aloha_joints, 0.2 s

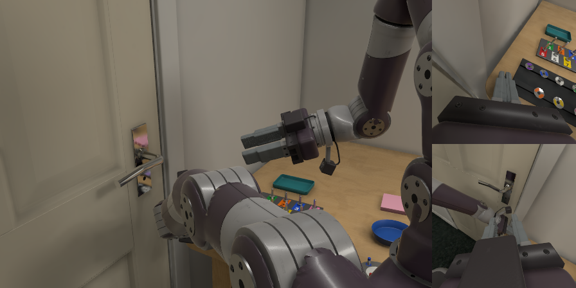R joints 52 9 19 136 -80 -68 -4, 403 -295 242, 88 36 -32, 46 -82 33, 34. L joints -39 78 8 44 92 29 67, 540 -331 19, 23 -80 -56, -96 -28 0, 2. Torso joints 659. Camera 91 386 560, 46 -81 -38, -87 -49 -2
[-0.673, 1.365, 0.133, 0.772, 1.601, 0.500, 1.162, 0.02, 0.904, 0.149, 0.330, 2.382, -1.395, -1.187, -0.070, 0.36, 0.659]

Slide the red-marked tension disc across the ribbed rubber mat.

[-0.669, 1.348, 0.151, 0.782, 1.619, 0.503, 1.138, 0.06, 0.904, 0.149, 0.330, 2.382, -1.395, -1.187, -0.070, 0.36, 0.659]
